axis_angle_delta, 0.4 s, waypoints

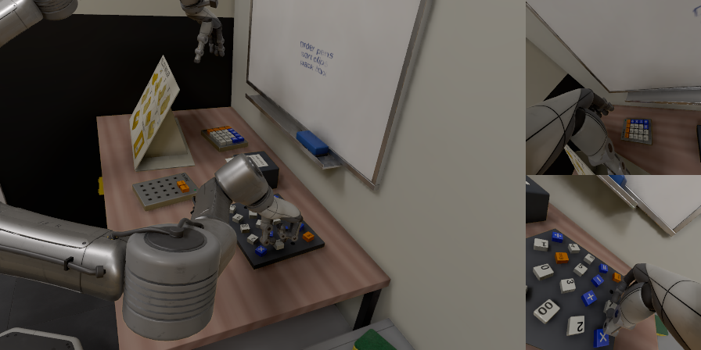R 691 -340 794, -1 -4 -100, 96 -28 0, 4, tips 17 36 123, 19 66 125, 7 47 74, -11 44 65. L 800 161 1113, 0 0 -100, -87 -50 0, 104, tips 9 10 133, 25 -112 135, 6 -113 135, -11 -113 131. Base. Camera 214 -817 1379, 56 65 -51, 79 -61 8

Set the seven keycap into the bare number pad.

right position: -1.2 5.2 4.2; rotation: 0.16 0.64 0.75 0.2; gripper: 0.0; thumb: 0.1 0.5 -0.1; index: 0.0 -0.5 -0.2; middle: 0.0 0.0 -0.1; ring: 0.0 0.1 -0.1
left position: 0.0 0.0 0.0; rotation: -0.46 -0.49 -0.74 0.6
base: 0.0 0.0 0.0
